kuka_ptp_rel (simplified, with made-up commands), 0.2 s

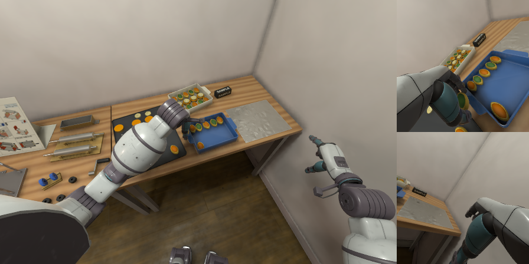R joints -15 27 19 129 26 -35 7, 516 -413 936, 55 -1 -83, 83 -2 55, 86, tips 21 -14 152, 22 130 153, 9 54 93. L joints 27 27 -29 122 10 -96 48, 578 147 902, -7 -4 -100, -98 -20 7, 48, tips 22 -22 153, 34 -88 154, 9 -92 155. Torso joints 548. Base. Head 9 53. Camera 129 12 1519, 59 9 -80, 15 -99 0

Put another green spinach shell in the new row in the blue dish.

R: GRIP(85.8)
L: PTP_REL {A1 2.25, A2 -6.75, A3 -3.21, A4 -3.34, A5 -7.64, A6 -5.86, A7 6.31}
L: GRIP(33.2)
